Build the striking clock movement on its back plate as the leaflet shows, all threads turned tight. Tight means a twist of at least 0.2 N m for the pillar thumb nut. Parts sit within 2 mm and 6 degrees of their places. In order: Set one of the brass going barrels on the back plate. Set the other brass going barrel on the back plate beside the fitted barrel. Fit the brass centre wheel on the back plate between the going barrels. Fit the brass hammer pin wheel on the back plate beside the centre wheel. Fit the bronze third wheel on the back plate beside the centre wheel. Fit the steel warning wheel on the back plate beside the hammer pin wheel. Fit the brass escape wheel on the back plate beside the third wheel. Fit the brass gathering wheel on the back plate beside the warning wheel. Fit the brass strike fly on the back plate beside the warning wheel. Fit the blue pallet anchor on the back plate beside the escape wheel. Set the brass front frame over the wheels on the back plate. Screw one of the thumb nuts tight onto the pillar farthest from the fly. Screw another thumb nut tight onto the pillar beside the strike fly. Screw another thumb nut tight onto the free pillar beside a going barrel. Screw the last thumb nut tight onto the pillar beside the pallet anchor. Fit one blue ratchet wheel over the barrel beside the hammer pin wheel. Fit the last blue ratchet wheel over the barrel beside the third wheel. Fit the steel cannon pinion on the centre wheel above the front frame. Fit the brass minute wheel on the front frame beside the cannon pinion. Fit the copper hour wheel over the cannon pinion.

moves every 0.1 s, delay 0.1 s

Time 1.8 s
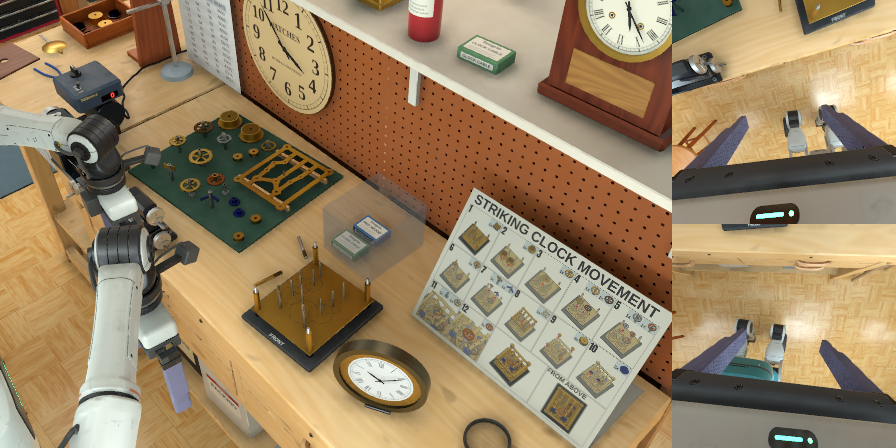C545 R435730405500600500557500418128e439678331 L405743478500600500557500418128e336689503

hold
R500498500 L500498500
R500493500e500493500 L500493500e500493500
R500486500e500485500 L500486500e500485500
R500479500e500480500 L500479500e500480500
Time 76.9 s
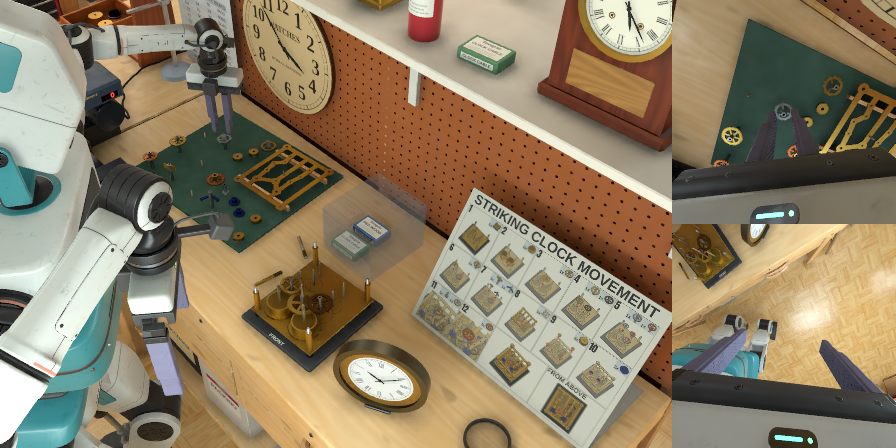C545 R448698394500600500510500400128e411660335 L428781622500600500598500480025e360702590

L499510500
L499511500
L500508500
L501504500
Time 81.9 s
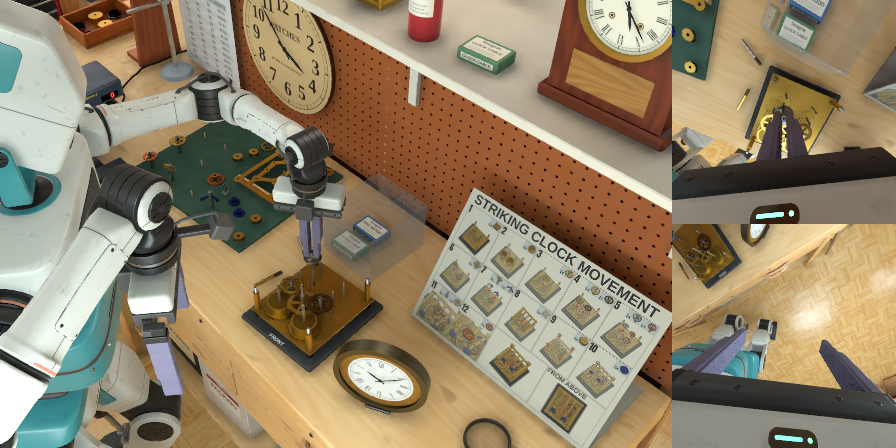C545 R448698394500600500510500400128e411660335 L488766500500600500598500478008e438710555

L500505500
L500505500
L500506500
L500506500
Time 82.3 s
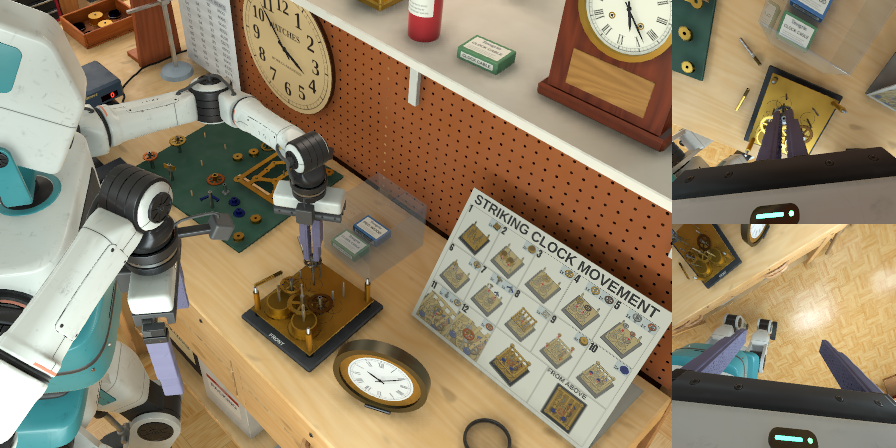C545 R448698394500600500510500400128e411660335 L488769500500600500598500478008e438711555

L500506500
L500506500
L500506500
L500505500
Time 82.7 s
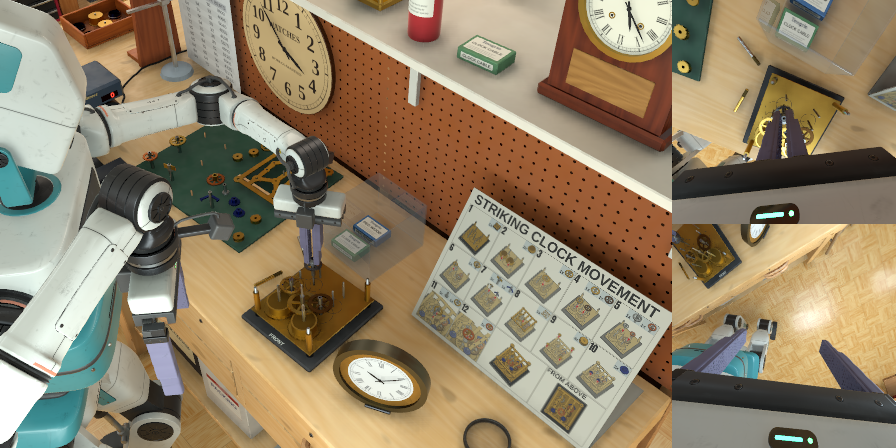C545 R448698394500600500510500400128e411660335 L488771500500600500598500478008e438712555

L500505500
L500505500
L500506500
L500506500
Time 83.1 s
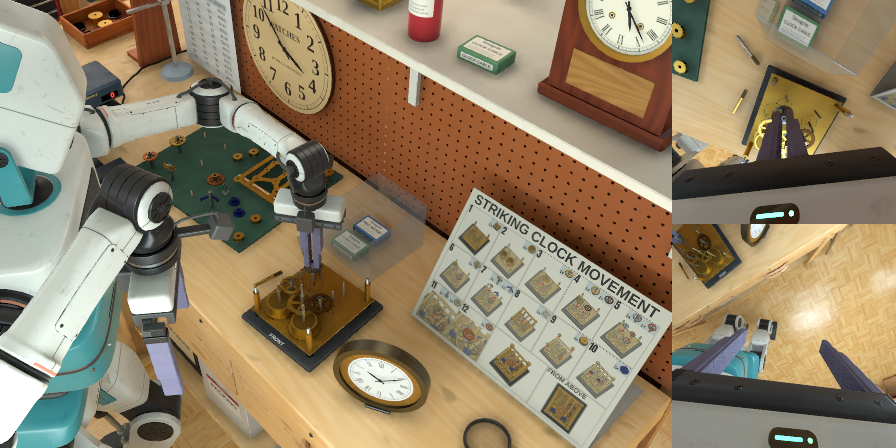C545 R448698394500600500510500400128e411660335 L488774500500600500598500478008e438713555

L500506500
L500505500
L500505500
L500505500
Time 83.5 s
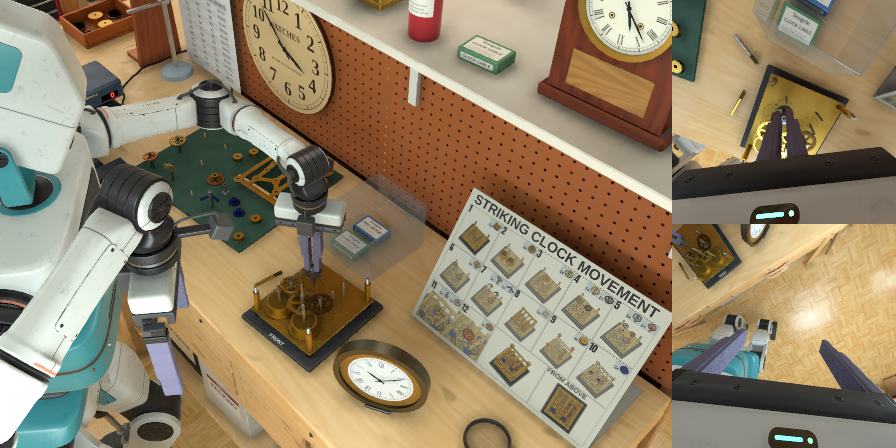C545 R448698394500600500510500400128e411660335 L488776500500600500598500478008e438715555

L500506500
L500506500
L500504500
hold
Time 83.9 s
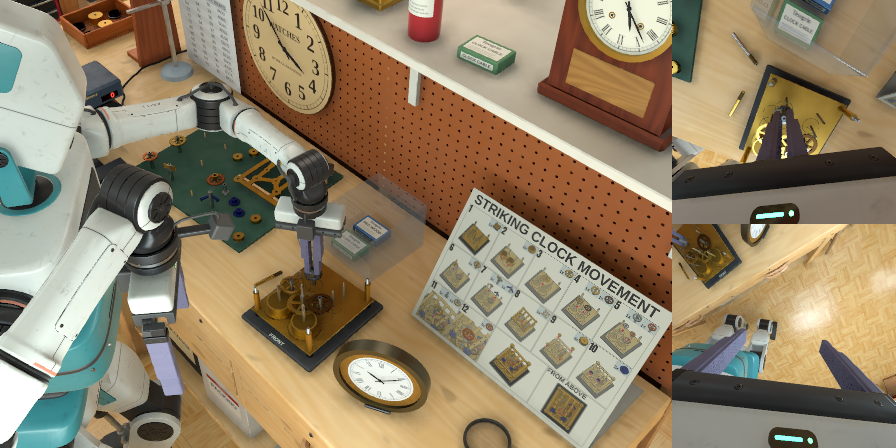C545 R448698394500600500510500400128e411660335 L488779500500600500598500478008e438716555

L500501500
hold
hold
L500501500500500500510
L500501500500500500507
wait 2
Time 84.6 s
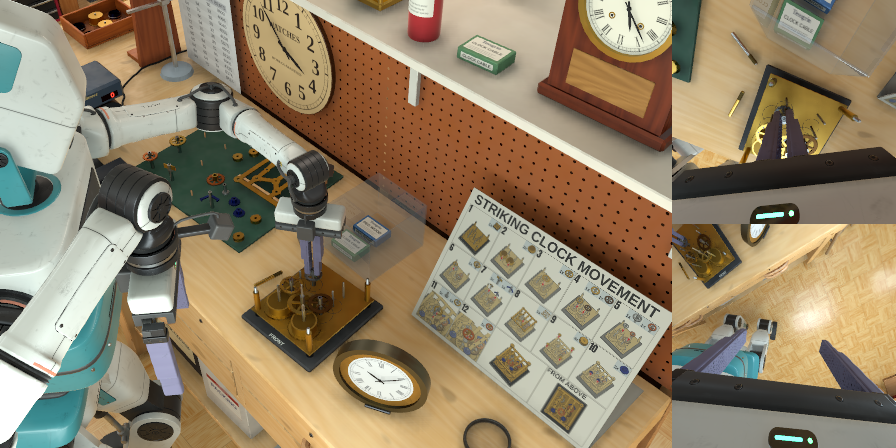C545 R448698394500600500510500400128e411660335 L488779500500600500598500478009e438716555

hold
hold
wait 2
L500488500
L497477503500500500510
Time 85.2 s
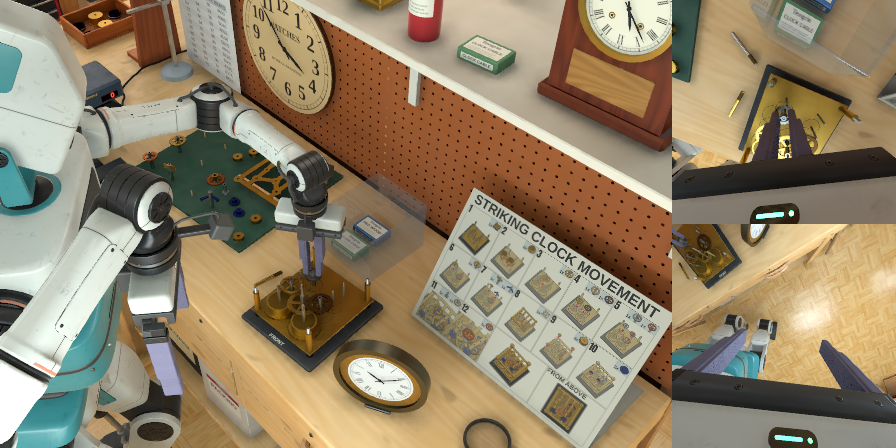C545 R448698394500600500510500400128e411660335 L488779500500600500598500478015e437716555

L486475514
L473481527
L463489538
L457495544500499501500
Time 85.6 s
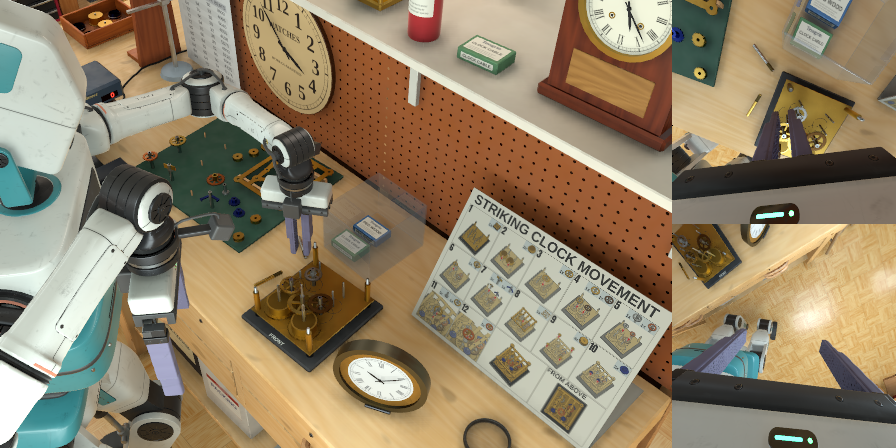C545 R448698394500600500510500400128e411660335 L480770508501600500598499478023e433712562

L454499545
L454501546500499501500
L454501546500499501500
L453500546500499501500
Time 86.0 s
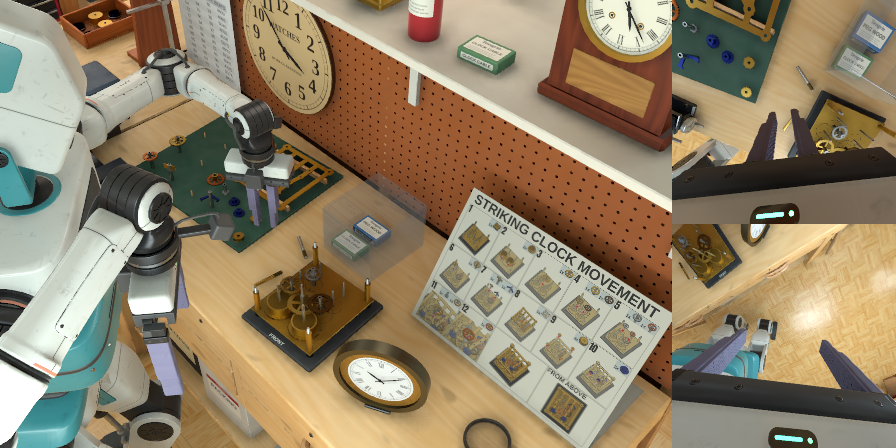C545 R448698394500600500510500400128e411660335 L461769527501600500598499479025e412711580

L453500546500499501500
L454500546500498501500
L454501547
L454500546500499501500
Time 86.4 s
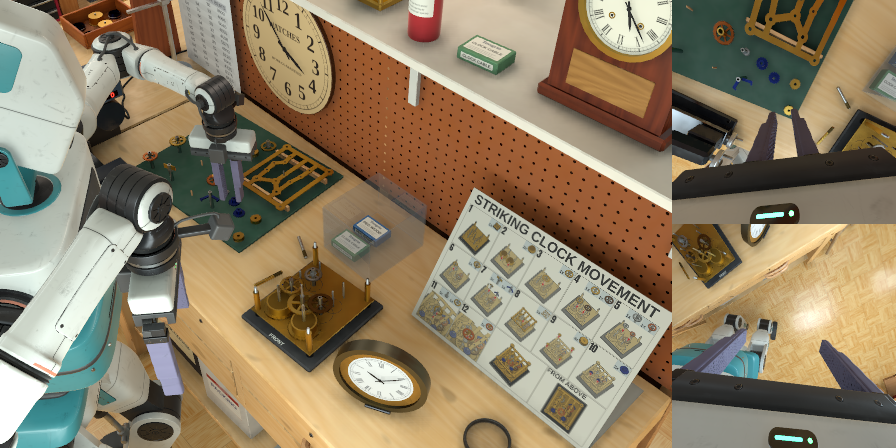C545 R448698394500600500510500400128e411660335 L440769547501600500598499482025e383707591

L454500546500499501500
L454500546500499501500e432486486
L454500546500498501500
L454500545
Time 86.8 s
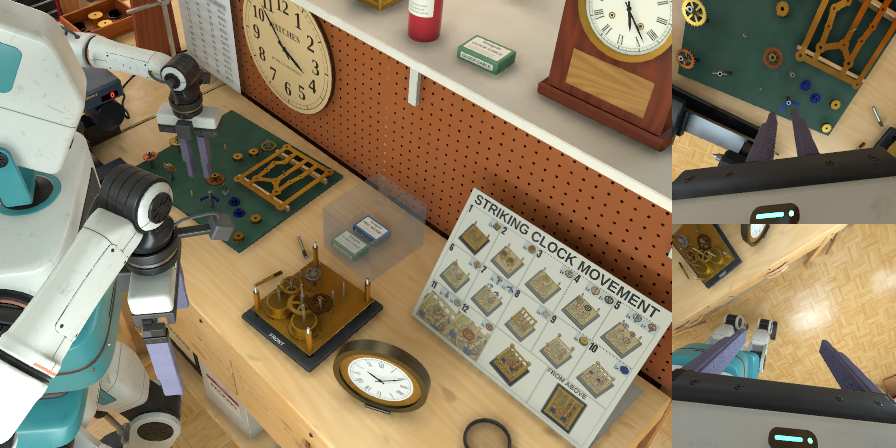C545 R448698394500600500510500400128e411660335 L420769567501600499599499483025e351699588

L454501546501499501500
L455501546501499501500
L455504546e465496475
L456508544501499501500e474499479
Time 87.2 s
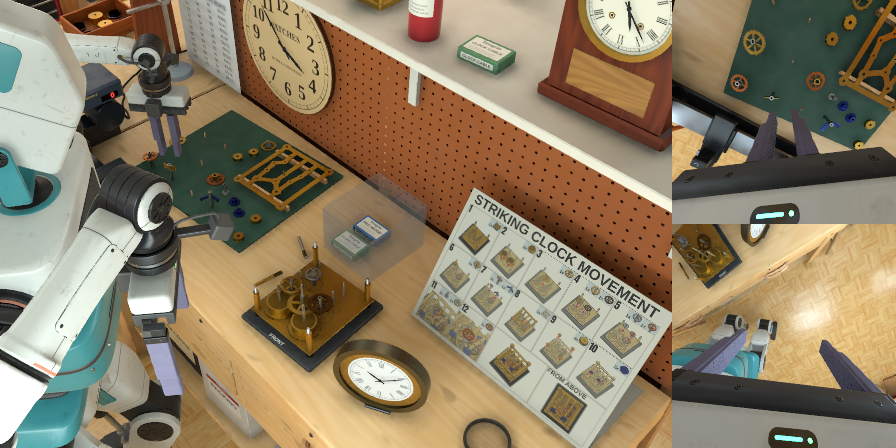C545 R448698394500600500510500400128e411660335 L400769587500600499599500485025e328694576

L462515538e483499485
L470520530501499501500e490500491
L481522519e495503496
L491520509
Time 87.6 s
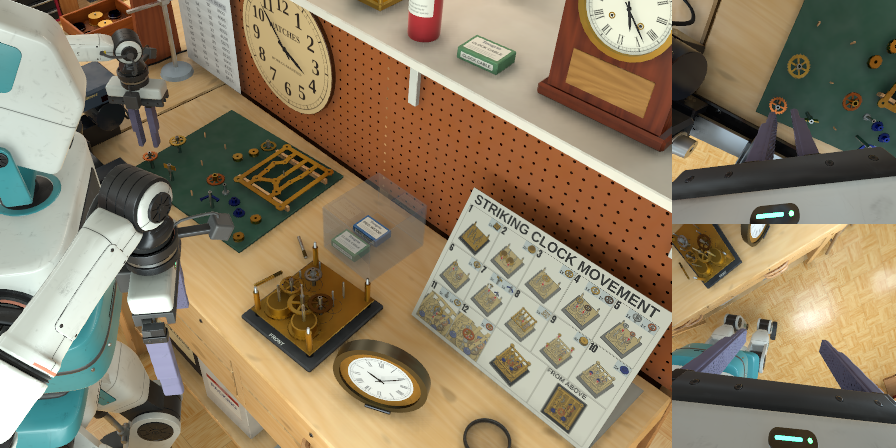C545 R448698394500600500510500400128e411660335 L385777602500600500599500486025e320694569

L497512503
L500503501500500500500
L500500500
hold
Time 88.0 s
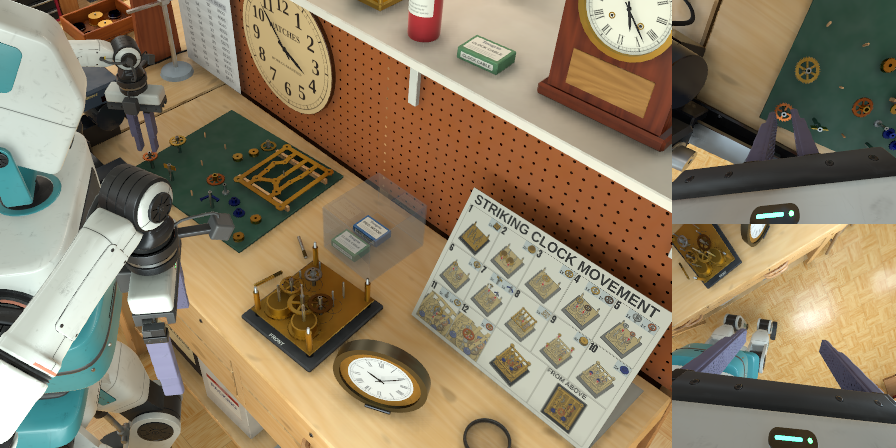C545 R448698394500600500510500400128e411660335 L384781604500600500599500486025e320695569

L500501500
L500505500
L500510500
L500510500
L501508500
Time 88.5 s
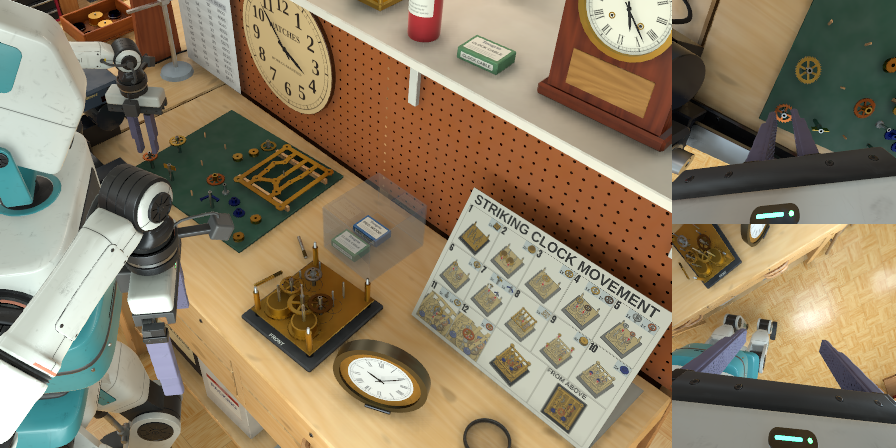C545 R448698394500600500510500400128e411660335 L384783603500600500599500486025e320696570

L501505500
hold
hold
L500500500500500500475
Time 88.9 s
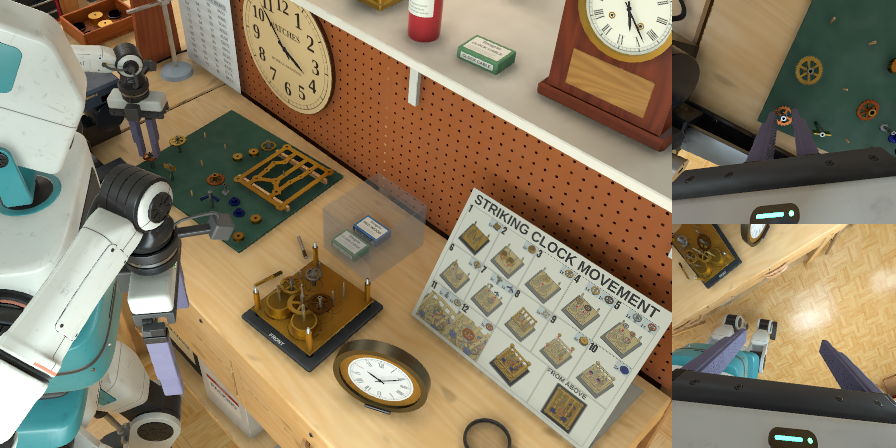C545 R448698394500600500510500400128e411660335 L384785604500600500599500486025e320696570

hold
hold
hold
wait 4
L500488499
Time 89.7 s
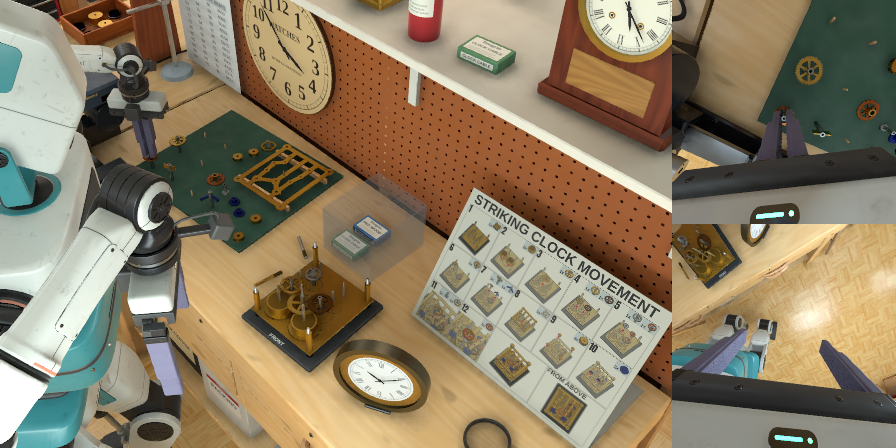C545 R448698394500600500510500400128e411660335 L384785604500600500599500486008e321696570

L500475499e495498495
L501462498e494497494
L505455495e497494496
L519461481e504493503
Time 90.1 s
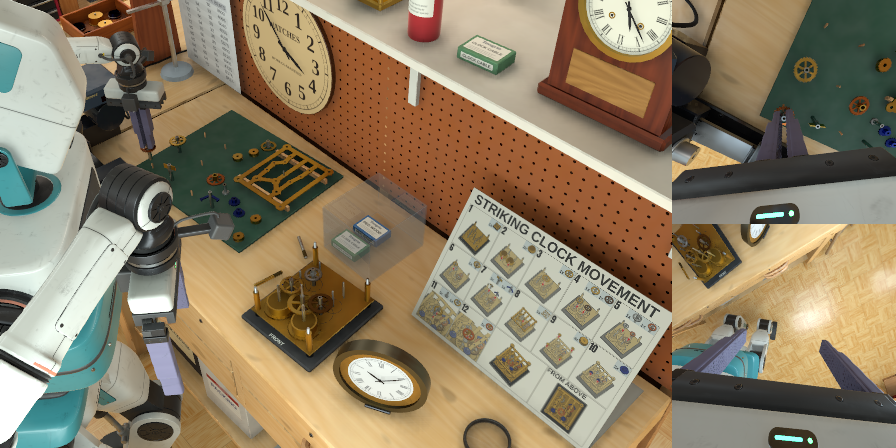C545 R448698394500600500510500400128e411660335 L384776603500600500599500486008e319695568

L534472465e513496512
L542484456e521499519
L544493454e528501523
L545498453e537505527
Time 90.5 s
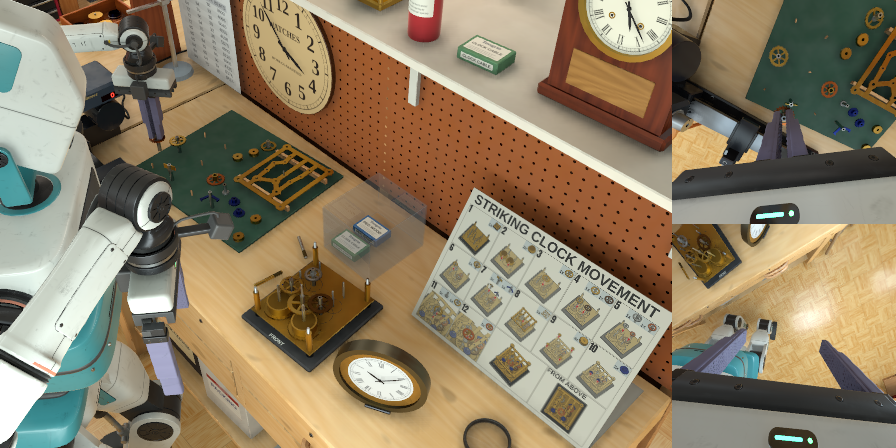C545 R448698394500600500510500400128e411660335 L397762590500600501599501486008e324693573

L545500453e544508528
L546500453e551512528
L545501453e559515525
L546500453e567516520
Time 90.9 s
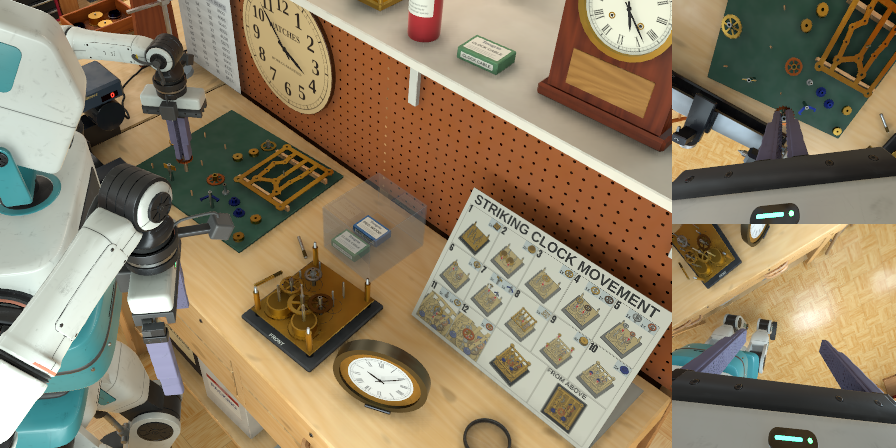C545 R448698394500600500510500400128e411660335 L416762570499600500599501486008e343696585

L545500453
L545500453
L545500453500501499500
L545500453e575517488
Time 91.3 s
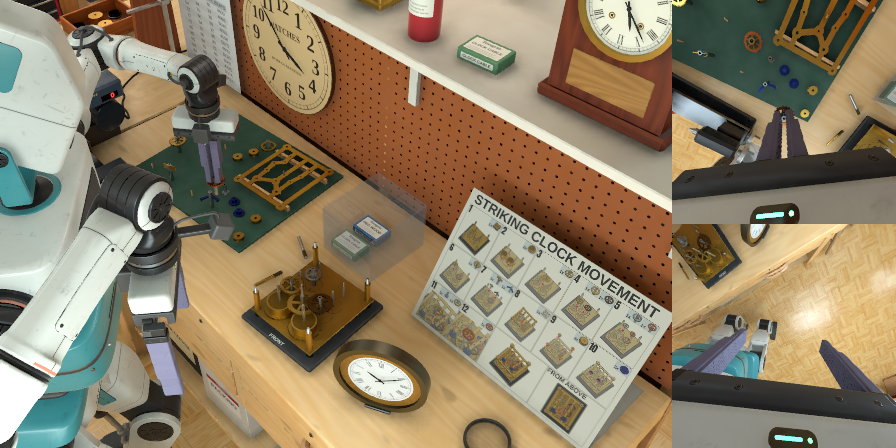C545 R448698394500600500510500400128e411660335 L436762550499600500599501487008e375705591

L546500453e572512480
L546500453
L545500453
L545500452e555501465
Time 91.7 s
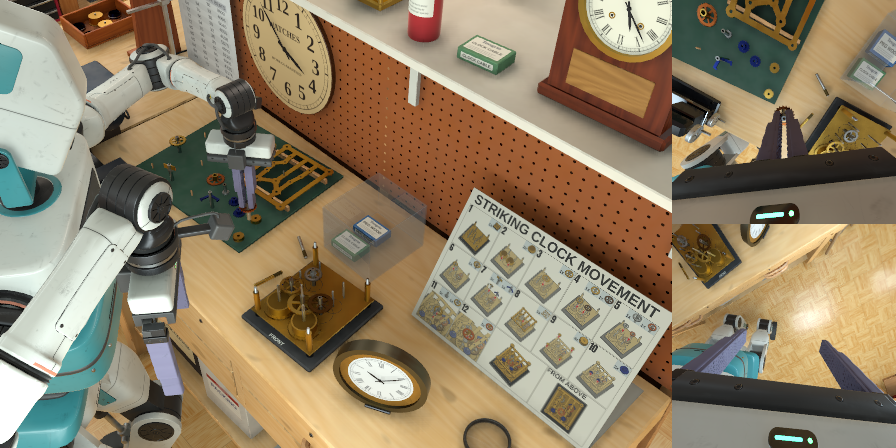C545 R448698394500600500510500400128e411660336 L456762529499600500599501486008e407712583

L544500452e549491463
L545500453
L545500454
L545501454
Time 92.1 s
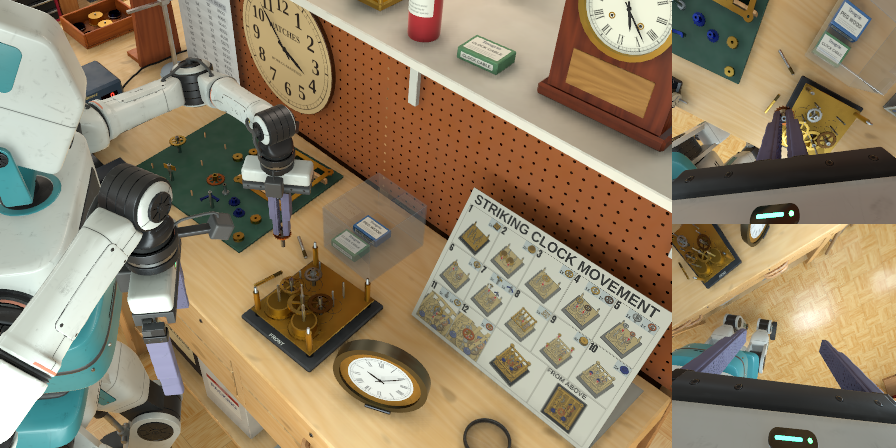C545 R448698394500600500510500400128e411660335 L475762509499600500599501486008e430710566

L543500456
L537501462
L530503470
L519507482
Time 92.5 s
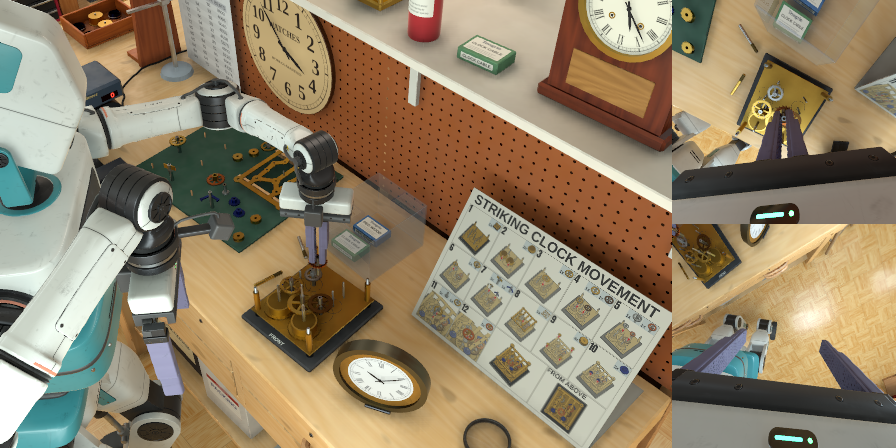C545 R448698394500600500510500400128e411660335 L493762490498600501599502486008e444708544

L510511492
L504509499
hold
hold
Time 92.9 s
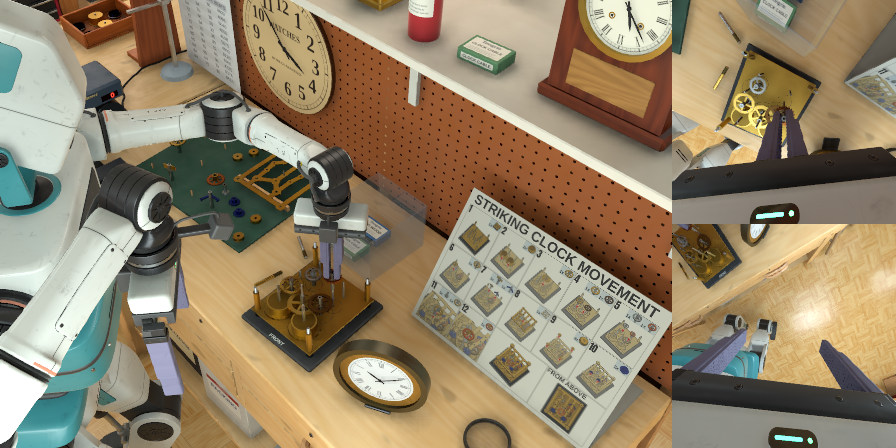C545 R448698394500600500510500400128e411660335 L498766485500600500599500486008e446709538

hold
hold
L499502500
L499503500
L500505500
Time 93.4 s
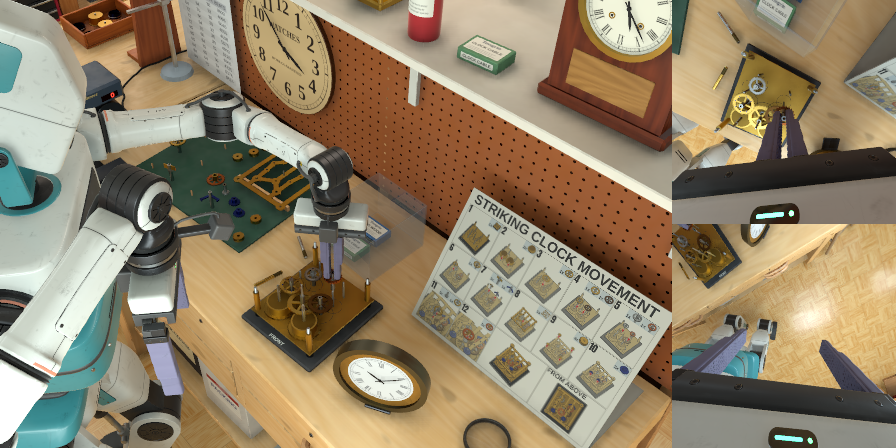C545 R448698394500600500510500400128e411660335 L498766485500600500599500485008e446709538

L500505500
L500506500
L500506500
L500506500
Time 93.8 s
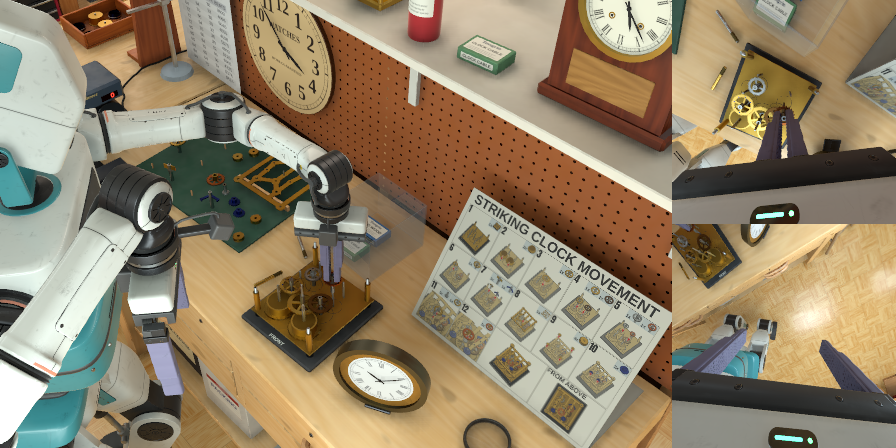C545 R448698394500600500510500400128e411660335 L498768485500600500599500486008e446710538

L500505500
L500505500
L500506500
L500506500
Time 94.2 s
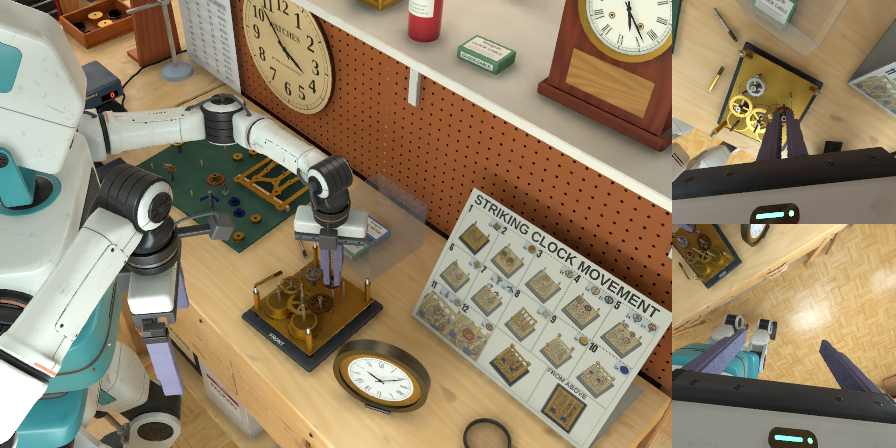C545 R448698394500600500510500400128e411660335 L498771485500600500599500485008e446712538

L500506500
L500505500
L500505500
L500506500
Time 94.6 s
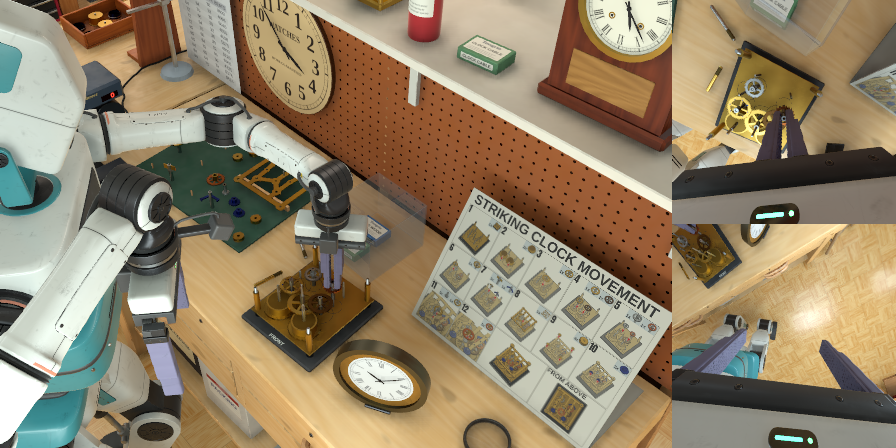C545 R448698394500600500510500400128e411660335 L498773485500600500599500485008e446713538

L500506500
L500505500
L500505500
L500506500
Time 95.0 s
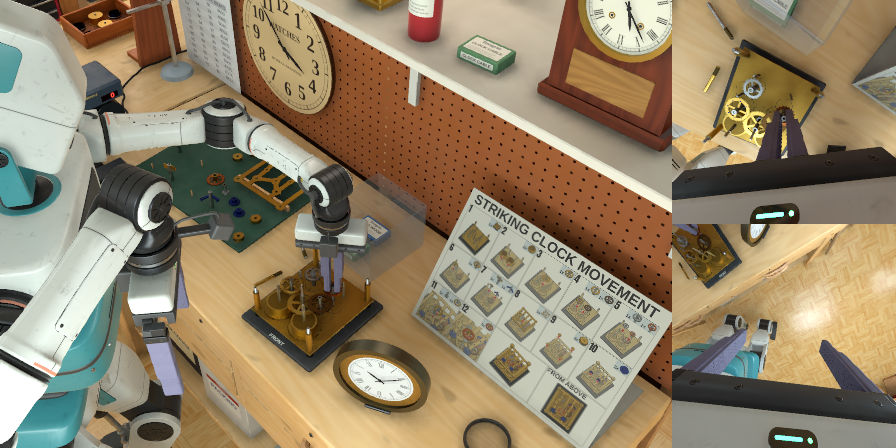C545 R448698394500600500510500400128e411660335 L498776485500600500599500485008e446714538

L500506500
L500506500
L500505500
L500505500
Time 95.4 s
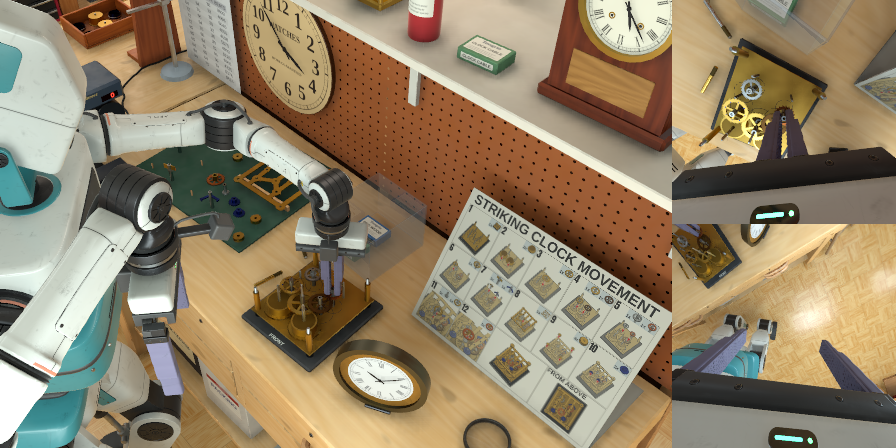C545 R448698394500600500510500400128e411660335 L498778485500600500599500485008e446715538

hold
L500501500
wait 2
L500501500500500500510
L500501500500500500507
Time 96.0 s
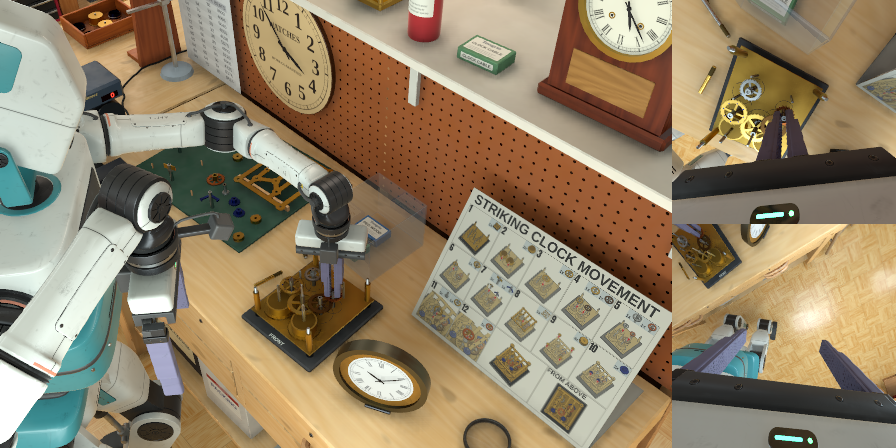C545 R448698394500600500510500400128e411660335 L498779485500600500599500486008e446716538

hold
L500500500
hold
hold
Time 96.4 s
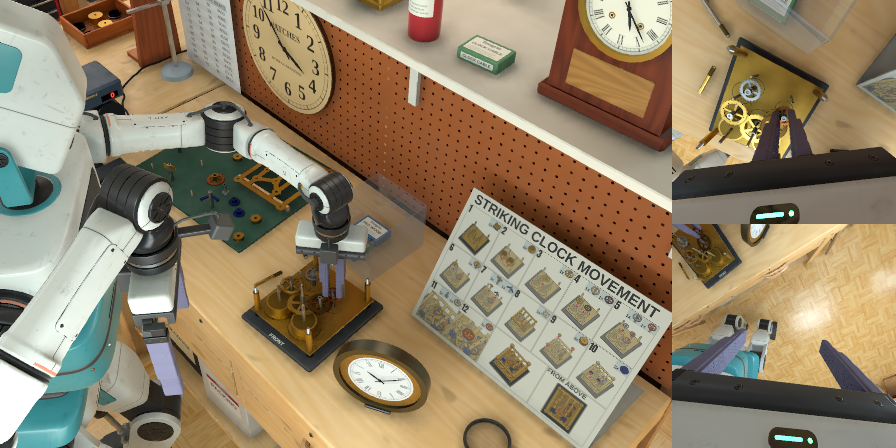C545 R448698394500600500510500400128e411660335 L498780485500600500599500486015e446716538

hold
hold
L500489500
L498478502500500500510
L490476513
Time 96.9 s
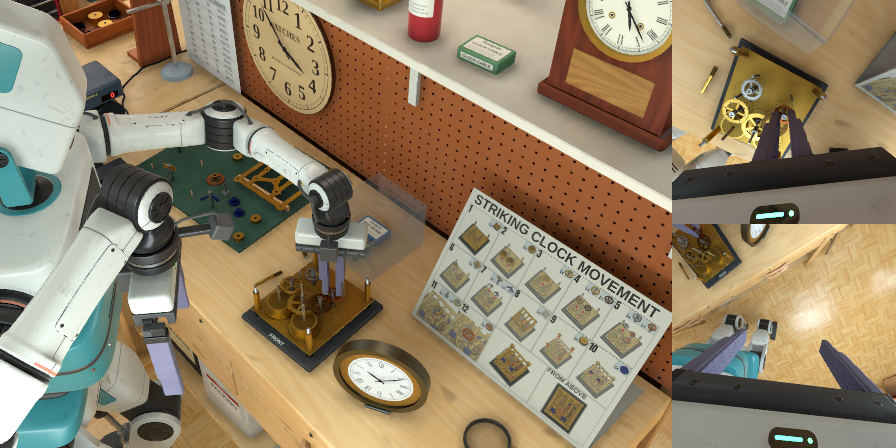C545 R448698394500600500510500400128e411660335 L498776485500600500599500485015e446715538

L480481528
L471488540
L465495547
L463499550500501501500
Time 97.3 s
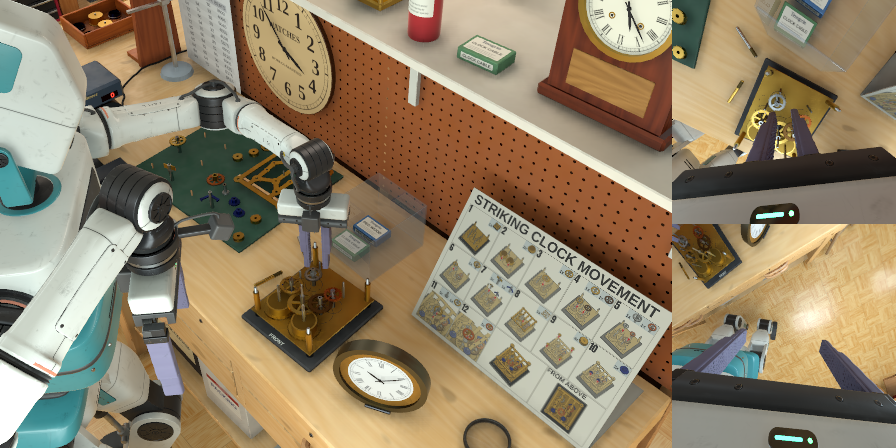C545 R448698394500600500510500400128e411660335 L488769498501600500599499486025e440712551

L462500551
L462501551500501501500
L462501550500502501500
L463501550
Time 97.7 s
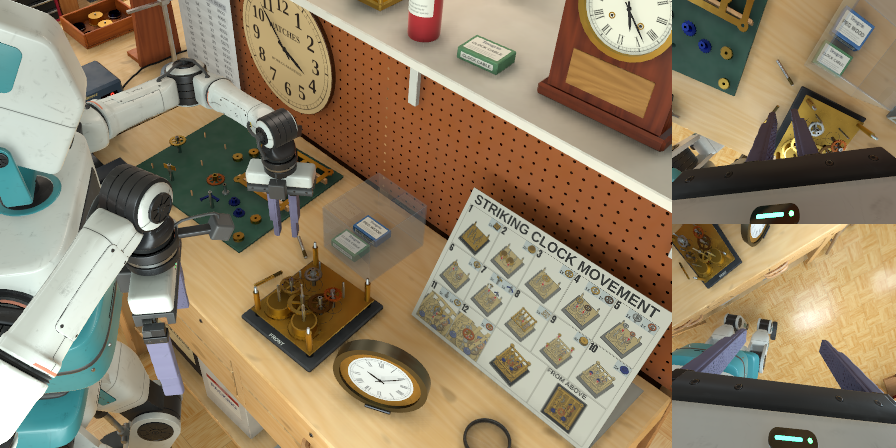C545 R448698394500600500510500400128e411660335 L472769520501600500599499484025e423713572

L463501550
L462500550500501501500
L462500551
L463501551501501501500
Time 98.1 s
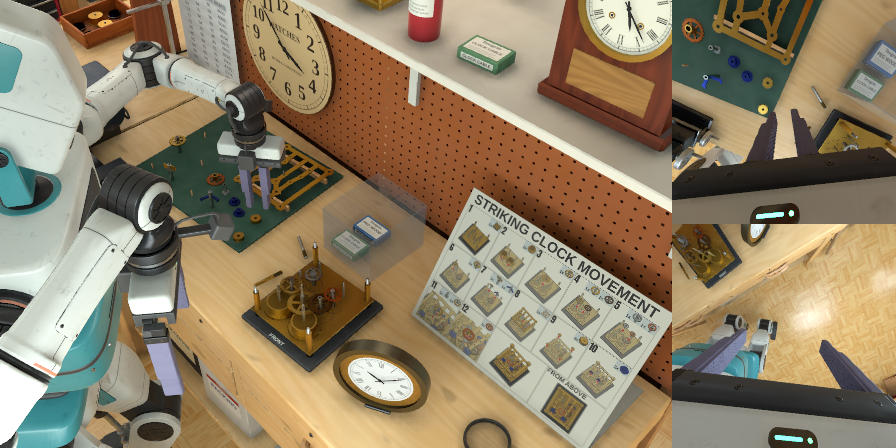C545 R448698394500600500510500400128e411660335 L456769542501600499598499482025e399710586

L463501550
L463500549500501501500
L463499550500502501500
L463500550
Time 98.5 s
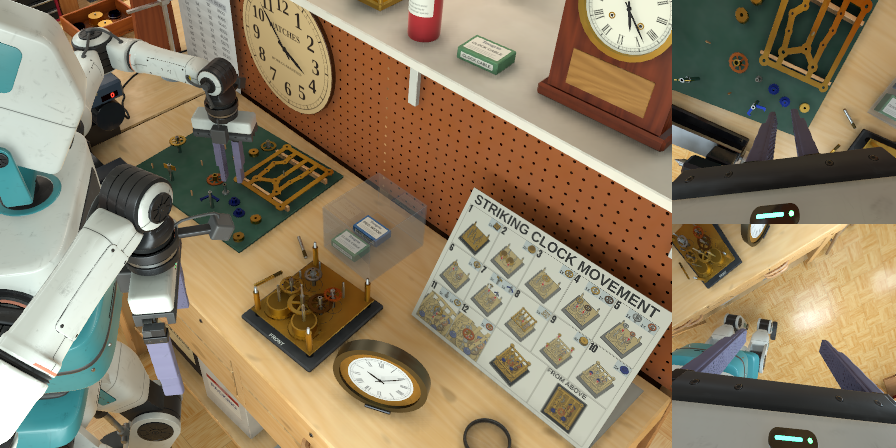C545 R448698394500600500510500400128e411660335 L440769563501600499598499481025e373705591

L463500550
L463500550500501501500e455489489
L463500550e462493488
L464501550501501500500e466494487
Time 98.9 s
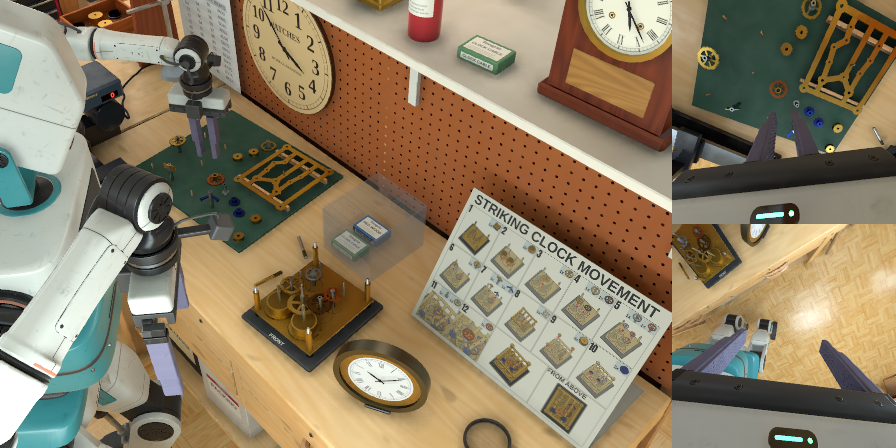C545 R448698394500600500510500400128e411660335 L423769585500600499598500479025e350698588

L463502550501501500500e473494488
L463505549
L466509547501501501500
L470515540501501501500
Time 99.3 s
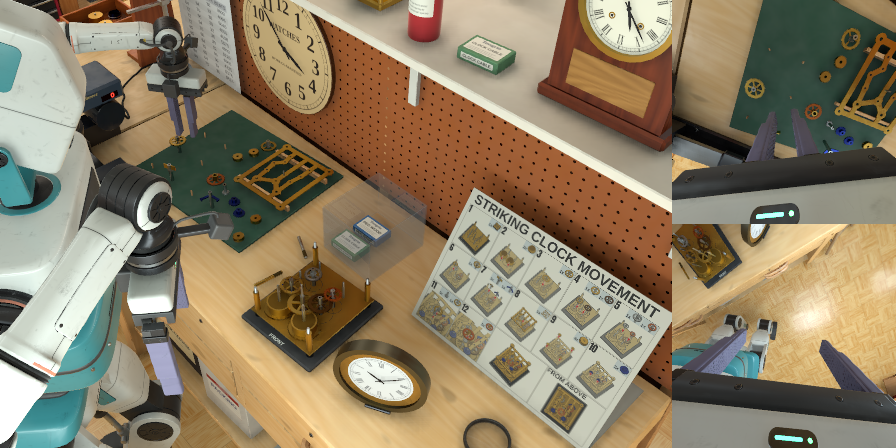C545 R448698394500600500510500400128e411660335 L407771607500600499598499478025e338696582

L477519532
L486521520501501500500
L493520509e501504501
L498512503
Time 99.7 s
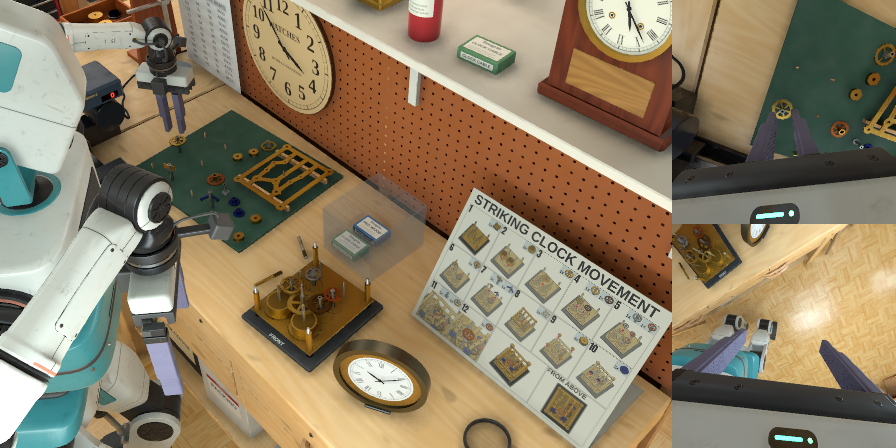C545 R448698394500600500510500400128e411660335 L399779618500600500597500476025e336695581

hold
hold
hold
L500505499
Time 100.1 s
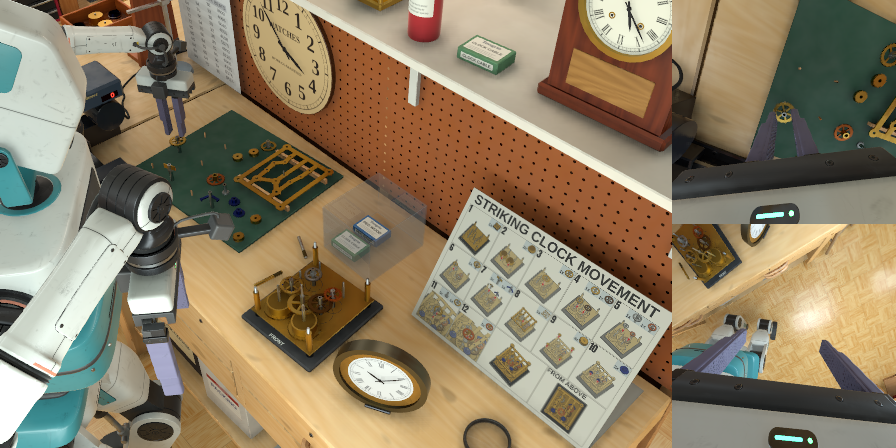C545 R448698394500600500510500400128e411660335 L398781619500600500597500476025e336696581

L501510499
L501511499
L500509500
hold
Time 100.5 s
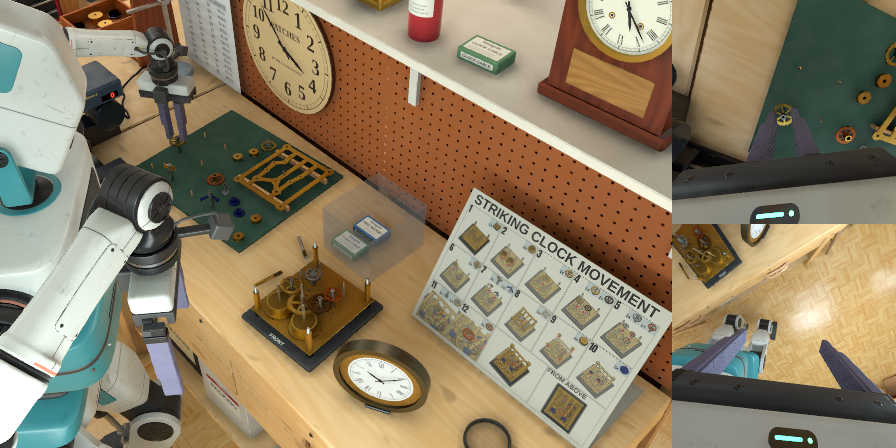C545 R448698394500600500510500400128e411660335 L399785619500600500597500476025e336696582

hold
hold
L500500500500500500475
hold
hold
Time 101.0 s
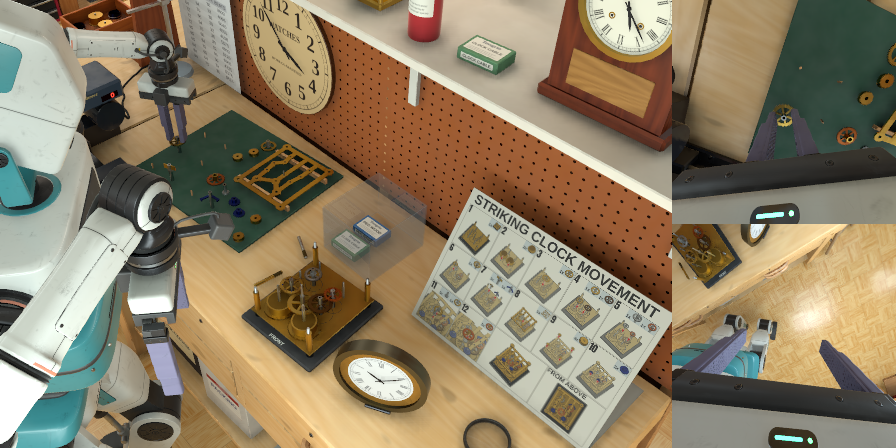C545 R448698394500600500510500400128e411660335 L398785619500600500597500476022e337696582

hold
hold
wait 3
L500489500
L501476500
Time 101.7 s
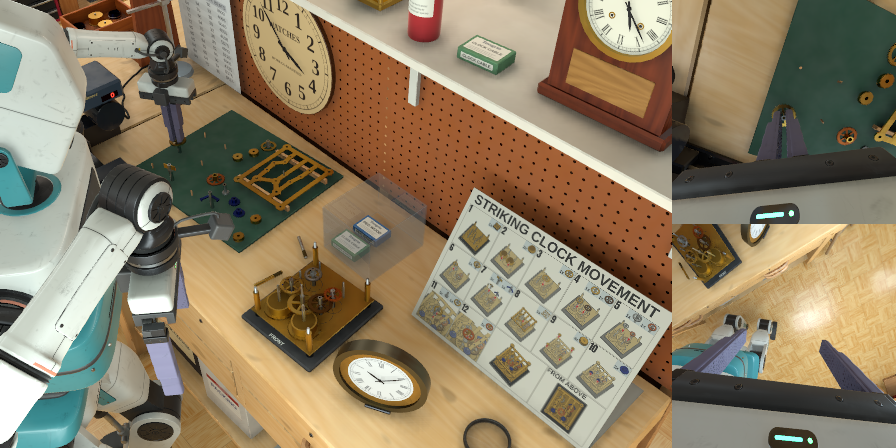C545 R448698394500600500510500400128e411660335 L398785619500600500597500476008e337696582

L501464498e495498497
L504457493499499500500e495499497
L515461478499496500500e500499500
L526471462500491501500e505499503
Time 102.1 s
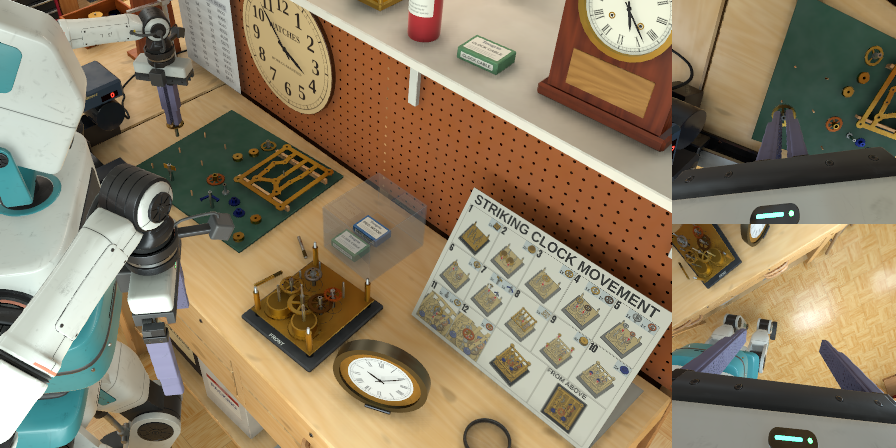C545 R448698394500600500510500400128e411660335 L400769616500600500598500478008e334695580

L533482453500484501500e513500507
L535491449499479500500e517502509
L536497448499476499500e522505511
L536500448499475500500
